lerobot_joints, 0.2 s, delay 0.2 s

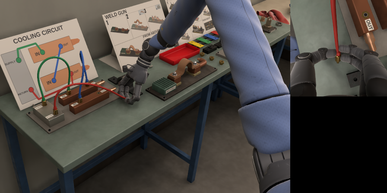R joints -26 137 -54 95 34 36 -166, 548 -845 21, 37 28 -89, 53 -85 -5, 5, tips 0 -16 158, 15 8 159, -15 15 159. Torso joints 582. Base. Camera 362 337 856, 7 -83 -56, -99 -11 5
{"j1.pos": -26.4, "j2.pos": 136.9, "j3.pos": -54.2, "j4.pos": 95.0, "j5.pos": 34.1, "j6.pos": 36.4, "j7.pos": -165.8, "grip.pos": 4, "thumb_x.pos": 0.0, "thumb_y.pos": -16.2, "thumb_z.pos": 157.8, "index_x.pos": 15.2, "index_y.pos": 8.1, "index_z.pos": 158.7, "middle_x.pos": -15.2, "middle_y.pos": 15.5, "middle_z.pos": 159.4, "t1.pos": 582.4, "forward.pos": 0.0, "left.pos": 0.0, "turn_left.pos": 0.0}

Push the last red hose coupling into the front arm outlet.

{"j1.pos": -25.2, "j2.pos": 137.8, "j3.pos": -54.8, "j4.pos": 95.1, "j5.pos": 34.2, "j6.pos": 37.4, "j7.pos": -165.3, "grip.pos": 0, "thumb_x.pos": 0.0, "thumb_y.pos": -0.2, "thumb_z.pos": 148.8, "index_x.pos": 15.2, "index_y.pos": -3.4, "index_z.pos": 152.7, "middle_x.pos": -15.2, "middle_y.pos": 1.5, "middle_z.pos": 152.4, "t1.pos": 582.5, "forward.pos": 0.0, "left.pos": 0.0, "turn_left.pos": 0.0}
